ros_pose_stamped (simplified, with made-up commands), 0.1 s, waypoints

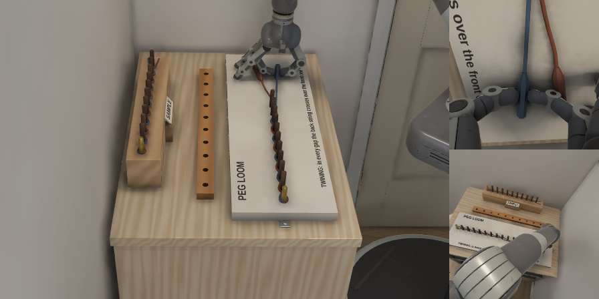R 625 51 832, 1 1 -100, 81 59 2, 12, tips 0 -21 158, 30 113 166, 0 15 160, -30 114 166. Base. Camera -327 1425 1862, 50 -60 -62, -76 -65 2
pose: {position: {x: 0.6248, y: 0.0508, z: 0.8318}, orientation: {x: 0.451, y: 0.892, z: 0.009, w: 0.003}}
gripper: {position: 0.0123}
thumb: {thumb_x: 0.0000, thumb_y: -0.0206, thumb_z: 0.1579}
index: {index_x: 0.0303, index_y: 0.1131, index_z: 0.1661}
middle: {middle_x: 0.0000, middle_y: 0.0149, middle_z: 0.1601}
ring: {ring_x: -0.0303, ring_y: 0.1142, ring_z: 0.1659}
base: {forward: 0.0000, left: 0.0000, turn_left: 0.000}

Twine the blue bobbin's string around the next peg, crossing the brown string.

pose: {position: {x: 0.6253, y: 0.0496, z: 0.8299}, orientation: {x: 0.458, y: 0.889, z: 0.001, w: 0.001}}
gripper: {position: 0.0000}
thumb: {thumb_x: 0.0000, thumb_y: -0.0187, thumb_z: 0.1572}
index: {index_x: 0.0303, index_y: 0.1120, index_z: 0.1668}
middle: {middle_x: 0.0000, middle_y: 0.0114, middle_z: 0.1584}
ring: {ring_x: -0.0303, ring_y: 0.1162, ring_z: 0.1636}
base: {forward: 0.0000, left: 0.0000, turn_left: 0.001}
